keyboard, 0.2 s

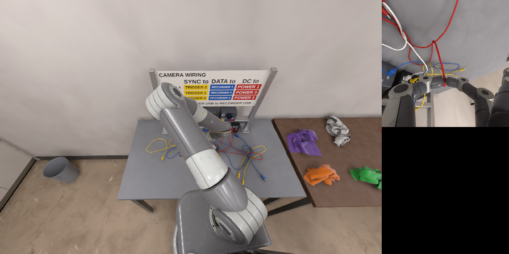R 23 838 494, -52 85 13, -53 -21 -82, 4, tips 0 -16 159, 30 126 156, 0 11 161, -30 126 155. Base. Camera 989, 0 79 62, 100 0 0

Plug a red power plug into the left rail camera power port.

> a2 r10 w24 k1 e14 j1 x3
